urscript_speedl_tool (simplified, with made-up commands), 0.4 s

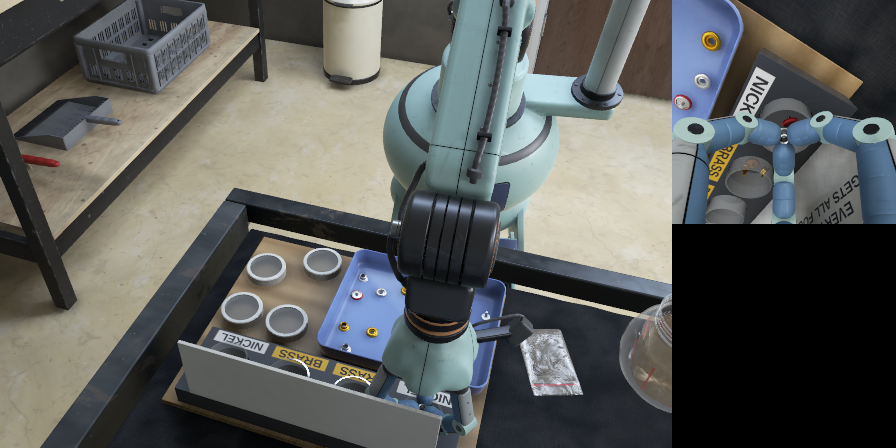R 93 615 395, 0 100 -1, -33 -1 -95, 7, tips 0 -12 132, 10 6 132, -10 6 132. Base. Camera 668, 0 66 75, 100 0 0

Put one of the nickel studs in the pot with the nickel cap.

speedl(in_tool([0.000, 0.000, -0.006, 0.00, 0.00, 0.00]), a=5)
rq_move(233)
set_thumb([0.000, -0.014, 0.005])
set_index([0.017, 0.010, 0.007])
set_middle([-0.015, 0.009, 0.005])
set_base([0.000, 0.000, 0.000])
